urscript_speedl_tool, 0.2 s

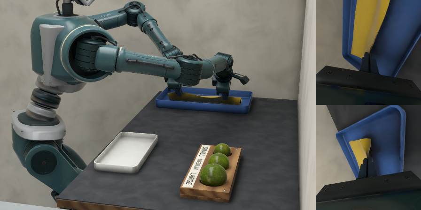R 271 557 2024, 15 79 59, -21 61 -76, 2. L 89 555 2072, 16 80 57, -20 59 -78, 2. Base. Camera 606, 0 28 96, 100 0 0

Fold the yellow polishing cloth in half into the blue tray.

speedl(in_tool([0.000, 0.098, -0.004, -0.10, 0.01, 0.00]), a=5) # right
rq_move(250) # right
speedl(in_tool([0.002, 0.099, -0.007, -0.05, -0.01, 0.00]), a=5) # left
rq_move(252) # left
set_base([0.000, 0.000, 0.00])
